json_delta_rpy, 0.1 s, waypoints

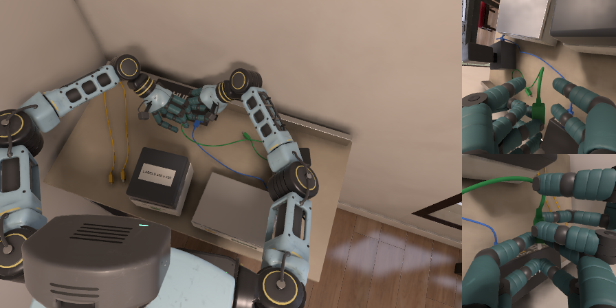R 563 51 171, -13 73 -67, 19 68 70, 5, tips 18 -10 130, 19 11 131, -19 5 130, -19 -4 130. L 511 67 185, -25 -65 -71, -11 75 -65, 30, tips 18 23 131, 19 -23 131, -19 -24 131, -19 23 131. Base. Camera 80 -152 1084, 37 6 -93, 16 -99 0

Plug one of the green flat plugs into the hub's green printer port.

{"right": {"position": {"x": 0.3, "y": 1.5, "z": 1.3}, "rotation": {"roll": -0.4, "pitch": -0.5, "yaw": 0.4}, "grip": 0.00, "thumb": {"thumb_x": 0.1, "thumb_y": 20.8, "thumb_z": -11.1}, "index": {"index_x": 0.0, "index_y": -33.7, "index_z": -22.9}, "middle": {"middle_x": 0.0, "middle_y": -29.1, "middle_z": -20.4}, "ring": {"ring_x": 0.0, "ring_y": 28.9, "ring_z": -21.2}}, "left": {"position": {"x": -0.1, "y": -0.6, "z": -1.1}, "rotation": {"roll": 0.2, "pitch": 0.1, "yaw": -0.1}, "grip": 0.18, "thumb": {"thumb_x": 0.0, "thumb_y": -5.0, "thumb_z": 0.0}, "index": {"index_x": 0.0, "index_y": 4.0, "index_z": 0.0}, "middle": {"middle_x": 0.0, "middle_y": 3.9, "middle_z": 0.0}, "ring": {"ring_x": 0.0, "ring_y": -4.0, "ring_z": 0.0}}, "base": {"forward": 0.0, "left": 0.2, "turn_left": 0.0}}
